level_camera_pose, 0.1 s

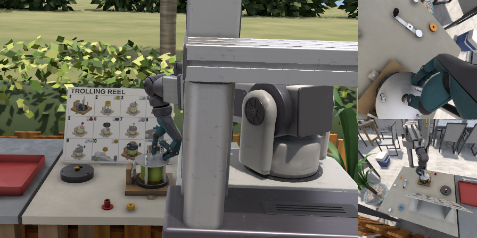R -45 501 1256, -43 90 -10, 90 43 -4, 23, tips 15 26 122, 23 62 122, 6 67 122, -8 31 77, -18 32 69. Base. Camera 621, 1 29 96, 100 -3 0
R489625564457590490590543496023t500500500i500500500m500500500r500500500l500500500 B500500500

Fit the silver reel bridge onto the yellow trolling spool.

R489626564457590489590543496032i501515501m500504501r500501501l500500502
